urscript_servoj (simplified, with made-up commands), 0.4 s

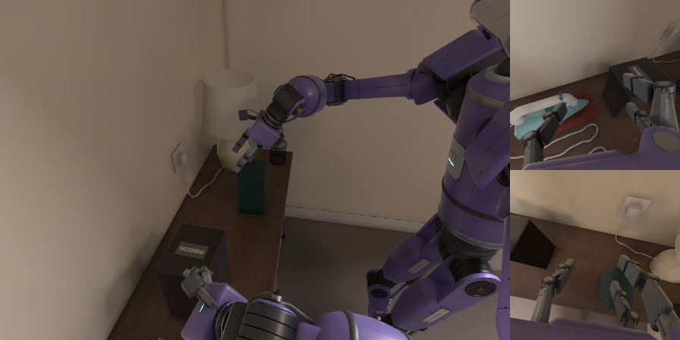R joints 69 43 -48 106 -136 90 65, 626 -50 296, 55 5 -83, 1 -100 -5, 76. L joints 23 65 1 88 -96 55 -9, 631 438 279, 70 -33 -64, -25 -94 21, 108. Torso joints 536. Camera 441 690 832, 15 -78 -61, -98 -18 -1
right: servoj([1.2010, 0.7485, -0.8307, 1.8542, -2.3754, 1.5674, 1.1345])
right: rq_move(103)
left: servoj([0.4069, 1.1395, 0.0119, 1.5420, -1.6769, 0.9526, -0.1551])
left: rq_move(41)
set_torso([0.536])

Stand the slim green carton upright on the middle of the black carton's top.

right: servoj([1.0843, 0.9156, -0.8114, 2.0200, -2.4673, 1.5051, 1.1383])
right: rq_move(77)
left: servoj([0.3307, 1.0885, 0.1229, 1.5076, -1.6037, 0.8900, -0.3282])
left: rq_move(0)
set_torso([0.535])
